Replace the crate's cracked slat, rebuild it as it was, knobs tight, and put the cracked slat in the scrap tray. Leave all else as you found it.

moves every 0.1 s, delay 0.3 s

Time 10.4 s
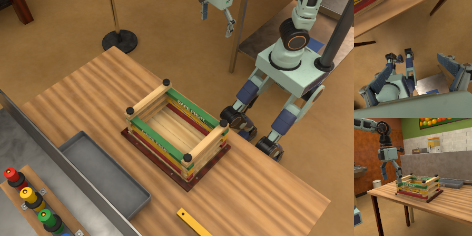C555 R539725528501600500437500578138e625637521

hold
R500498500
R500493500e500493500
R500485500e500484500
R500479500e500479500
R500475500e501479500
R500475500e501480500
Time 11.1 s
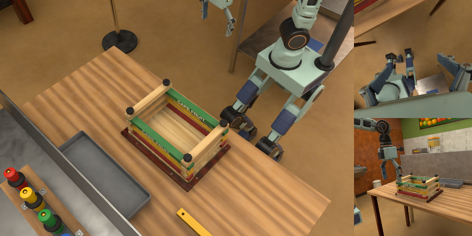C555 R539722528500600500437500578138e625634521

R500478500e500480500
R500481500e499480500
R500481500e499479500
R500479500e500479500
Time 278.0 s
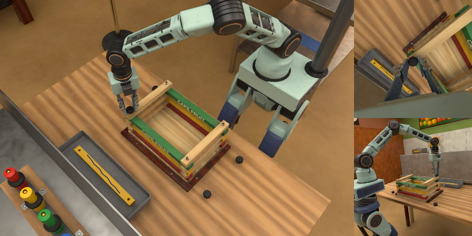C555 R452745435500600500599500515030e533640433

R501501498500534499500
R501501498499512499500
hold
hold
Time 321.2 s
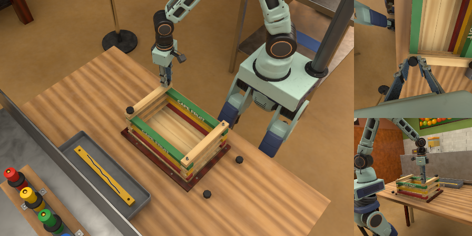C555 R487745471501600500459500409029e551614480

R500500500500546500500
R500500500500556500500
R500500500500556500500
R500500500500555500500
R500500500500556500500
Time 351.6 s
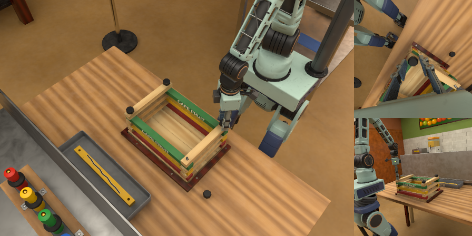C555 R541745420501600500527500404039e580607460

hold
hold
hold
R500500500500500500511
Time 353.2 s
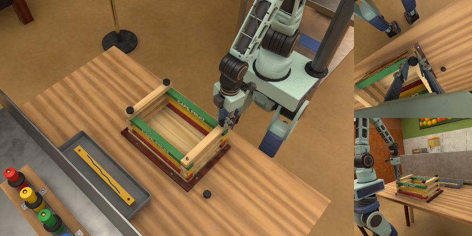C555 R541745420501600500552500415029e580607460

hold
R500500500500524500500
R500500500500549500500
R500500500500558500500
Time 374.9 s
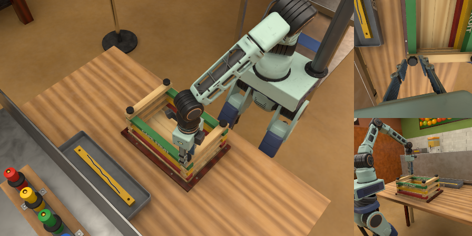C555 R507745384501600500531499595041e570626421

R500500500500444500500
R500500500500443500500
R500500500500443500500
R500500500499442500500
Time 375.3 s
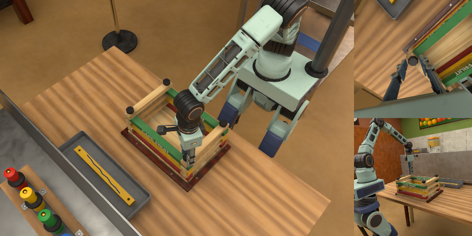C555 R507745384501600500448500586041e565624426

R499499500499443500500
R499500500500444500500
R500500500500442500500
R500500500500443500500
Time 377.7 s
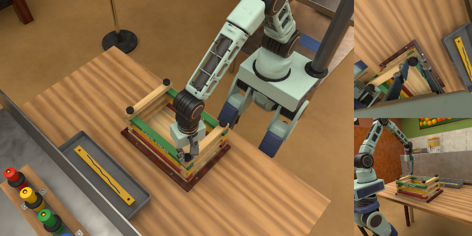C555 R507745383501600500403501474030e557623434

R501501500501557500500
R501501500500557499500
R502501500500557499500
R502501500500556499500
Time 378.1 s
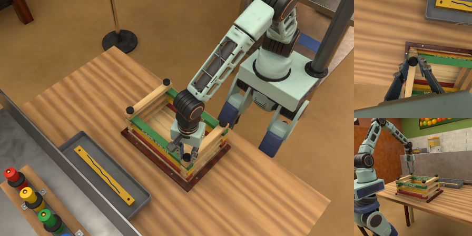C555 R507745383500600500417500555030e562623428

R502501500500557499500
R502501500500557499500e514506485
R502501500501556499500
R503501499501556499500
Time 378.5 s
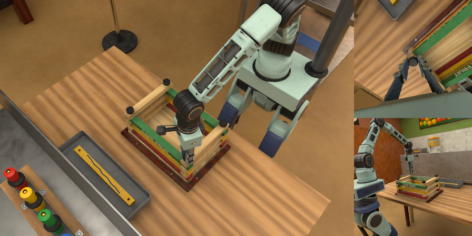C555 R506745384500600500487500599030e567625424

R503501499501557499500
R503501499501557499500
R503502499501556499500
R502502499500557499500
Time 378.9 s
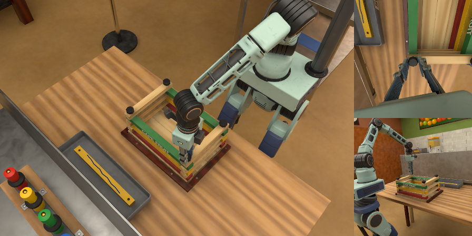C555 R506745384500600500566500575030e573628418

R502502499500557499500
R502502499501556499500e513514484
R502502499501546499500
R502502499500524499500
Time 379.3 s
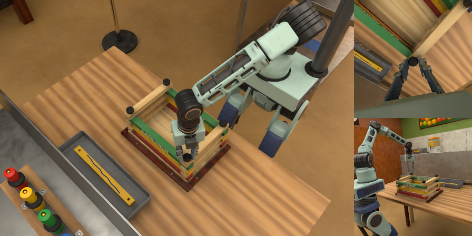C555 R507745384500600500600500500030e578631412

hold
hold
R500500500500500500500
hold
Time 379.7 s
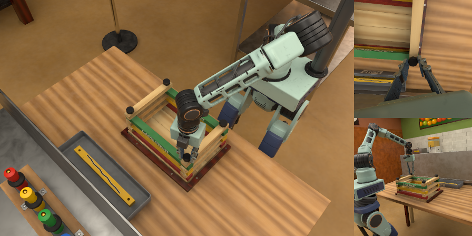C555 R507745384500600500591500459030e581634409

hold
hold
R500500500500500500511
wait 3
R500500500500499500500
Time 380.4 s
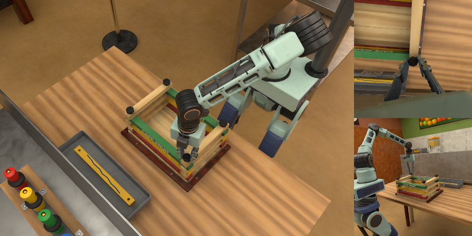C555 R507745384500600500591500458037e581634409

R501501499500483499500
R501501499500460499500
R501501500500446500500
R500500500499444501500
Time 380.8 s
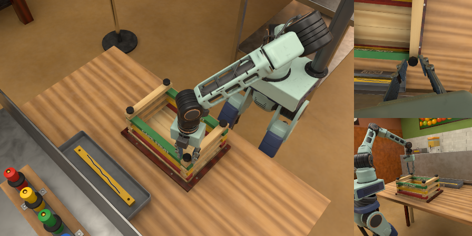C555 R507745384500600500594500467041e580634410

R500500500499443500500
R500500500500444500500
R499499500500443500500
R500499500499444500500
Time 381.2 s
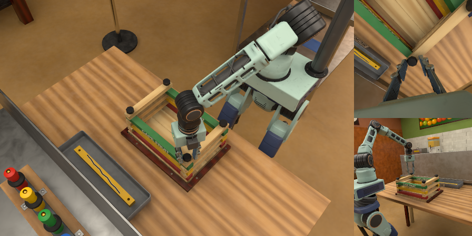C555 R507745384500600500588499547041e574629416

R500500500499443500500e490494511
R500500500500443500500
R500500500500444500500
R499500500500444500500
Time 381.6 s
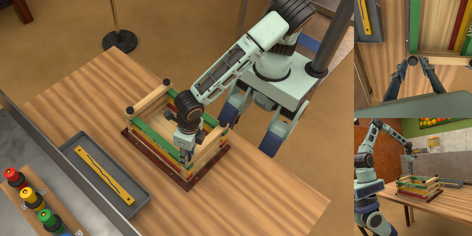C555 R507745384500600500524500597041e569626421

R500499501500443500500
R500500500500443500500
R500500500499443500500
R499500500499444500500
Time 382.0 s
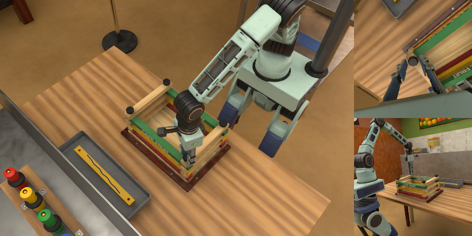C555 R507745384500600501443500582041e564624426

R500499500500444500500
R500500500500443500500
R500500500500443500500
R500500501500443500500
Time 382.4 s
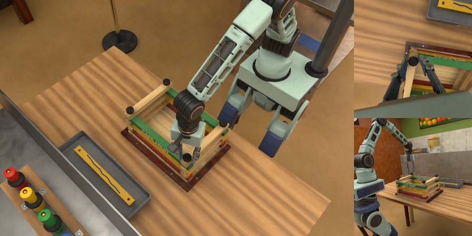C555 R507745384500600500401500512041e559623432

R500500500500444500500e492500508
R500500500500444500500
R500500500500444500500
R499500501500443500500
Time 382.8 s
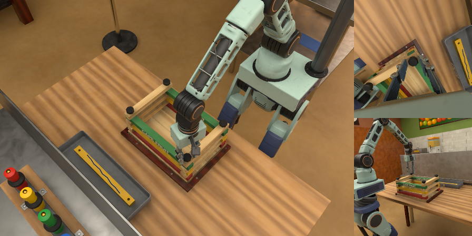C555 R507745384500600500425501433041e555622436

R500500500500443500500
R500500500500444500460
R500500500500461500500
R500500500500484500500
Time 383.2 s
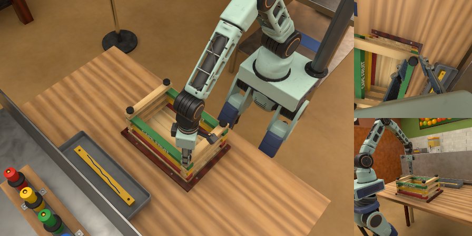C555 R507745384500600501501501400041e550623440

hold
R500500500500500500500
hold
hold
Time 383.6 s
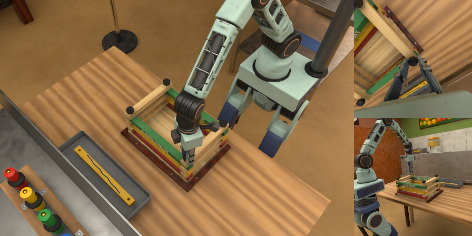C555 R507745384500600501536501407030e548623442

hold
R500500500500500500511
hold
hold
hold
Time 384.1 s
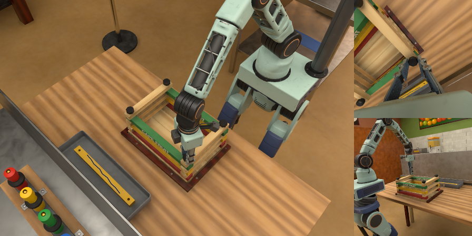C555 R507745384500600501536501407030e548623442

R500500500500498500500
R500500500500491500500
R500500500500486500500
R500500500500490500500
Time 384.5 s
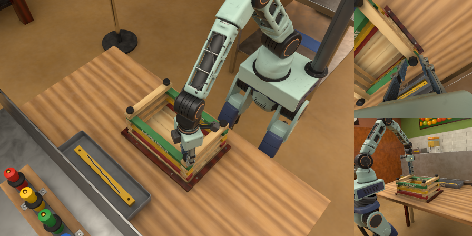C555 R507745384500600501536501407041e548623442

hold
hold
R500500500500500500460
hold
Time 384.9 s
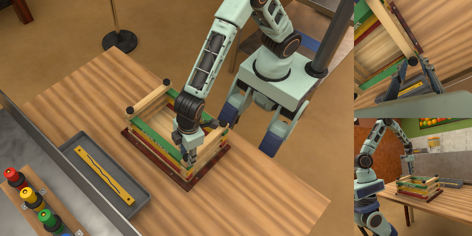C555 R507745384500600501549501413041e547623443

hold
hold
hold
hold
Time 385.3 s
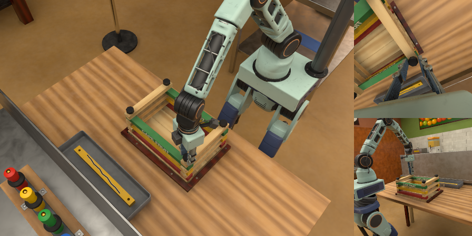C555 R507745384500600501549501413029e547623443

hold
hold
R500500500500524500500
R500500500499548500500
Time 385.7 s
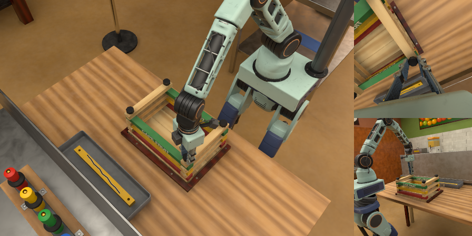C555 R507745384500600501549501413029e547623443

R500501500499557500500
R500501500500557500500e513498488
R500501500500558500500
R500501500500558500500
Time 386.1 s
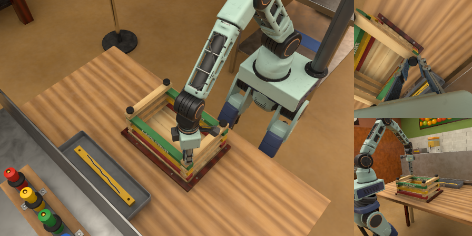C555 R507745384500600501495501400029e550623440

R500501500500558500500
R501501500500557500500
R501501500500558500500
R501501500500558500500
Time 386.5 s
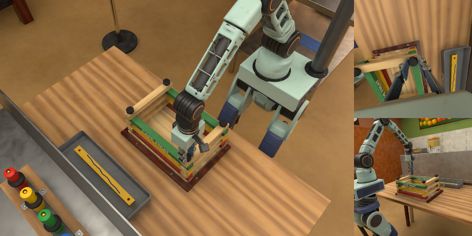C555 R507745384501600501421501439029e555623435

R501501500500558500500e513501488
R501501500500557500500
R501501500500558500500
R501501500500557500500
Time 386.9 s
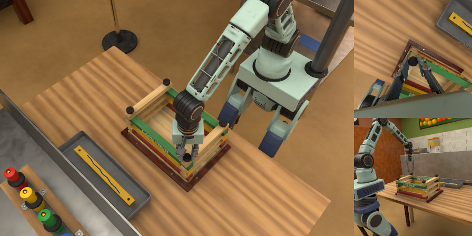C555 R507745384501600500402501520029e560623431

R502501500500557500500
R502501500500558500500
R502501500501558499500e514506486
R502501500501558499500
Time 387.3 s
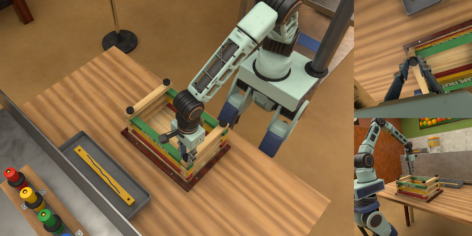C555 R507745384500600500452500588029e565624426

R502501500501557499500
R502501499500556499500
R502501499501546499500
R502501499501535499500
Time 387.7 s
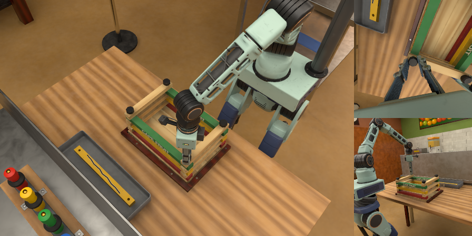C555 R507745384500600500536500593029e570626421

R502501499501530499500
R502501499501530499500
R502501499500530499500
R502502499500529499500e508507490
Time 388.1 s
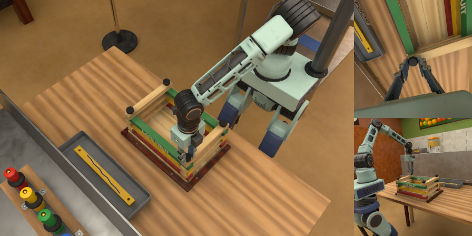C555 R507745384500600500581500559029e574628417

R502502499500529499500
R502502499501528499500
R502502499501518499500
R502502499500508499500
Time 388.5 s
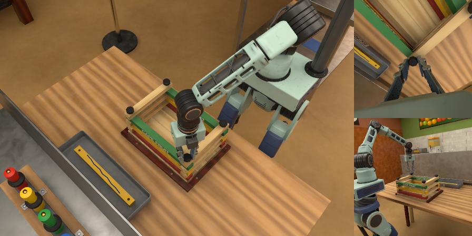C555 R507745384500600500598500520029e577631413

hold
hold
R500500500500500500500
hold
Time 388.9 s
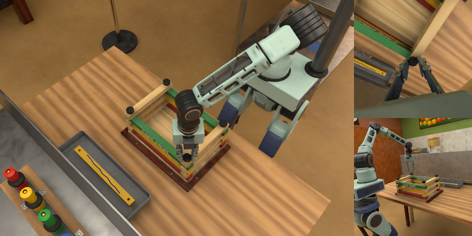C555 R507745384500600500600500504029e578632412

hold
hold
R500500500500500500523
hold
R500500500
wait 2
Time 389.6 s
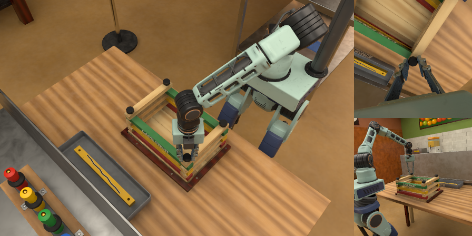C555 R507745384500600500600500504035e578632412

hold
R500496500500500500538
R501484500
R503469501500495499500
R507455505500480500500
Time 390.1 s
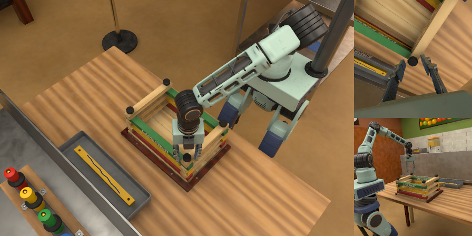C555 R507745384500600500600500504052e578631412

R510446510500466500500
R513446516500457500500
R513454516500459500500
R510468512500473500500
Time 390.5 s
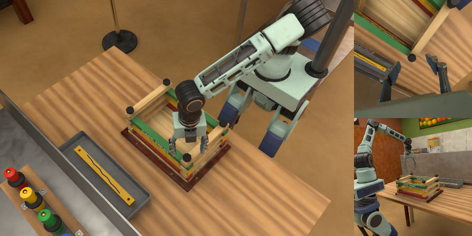C555 R509730385500600500597500523090e581622423

R507480507501487500500
R503491502
R501498500
hold
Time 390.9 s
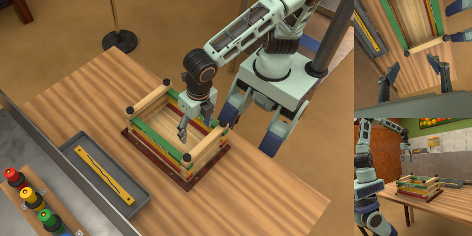C555 R513712391499600499575501567090e584613437

hold
hold
hold
hold
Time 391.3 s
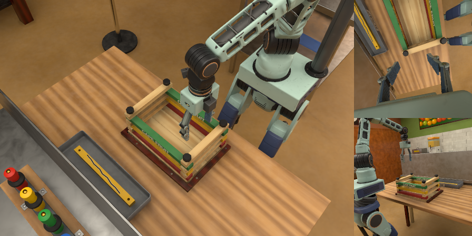C555 R514711391500600500574500568090e584613437

hold
hold
hold
hold
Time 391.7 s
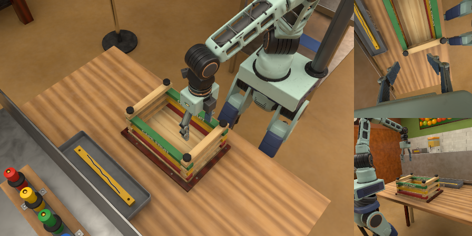C555 R514711391500600500574500568090e584613437

hold
hold
hold
hold
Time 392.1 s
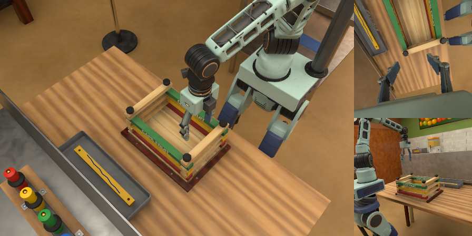C555 R514711391500600500574500567090e584613437

done
